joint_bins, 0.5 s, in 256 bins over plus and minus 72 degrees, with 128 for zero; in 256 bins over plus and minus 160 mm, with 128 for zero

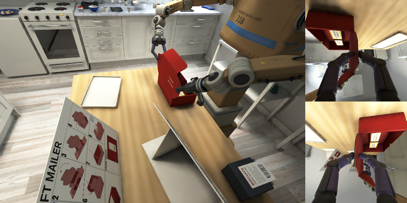R joints 74 34 -86 62 -47 27 -47, 525 -159 1017, 17 72 -67, -98 20 -3, 6, tips 0 -9 146, 0 14 146. L joints 78 38 -95 70 -37 27 -38, 519 164 1017, 19 -72 -67, 97 23 3, 5, tips 0 10 146, 0 -11 147. Torso joints 632. Base. Camera 828 656 1465, -24 -67 -70, -96 27 6

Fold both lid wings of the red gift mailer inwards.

117 140 141 158 133 101 153 1 128 135 125 128 121 125 123 138 133 153 134 103 152 0 128 118 123 128 141 122 126 128 128 128
